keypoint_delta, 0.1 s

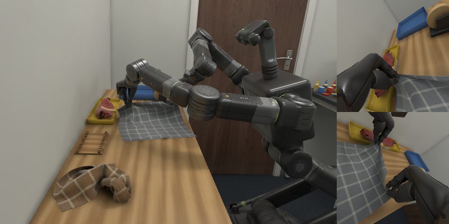R 50 347 1168, -9 99 6, -80 -11 59, 0, tips 16 39 125, 27 52 126, 6 50 126, -10 43 56, -22 42 51. L -159 349 1166, -9 98 18, 47 20 -86, 0, tips 13 -38 125, 24 -46 124, 5 -50 126, -10 -42 56, -22 -42 51. Base. Camera 1231, 2 32 95, 100 -6 0

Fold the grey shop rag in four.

R501503505501500500500500499t501519493i494487495m499490494r500500500l500500500 L500502502499501499498501499t504478492i498507497m500510494r500500500l501500500
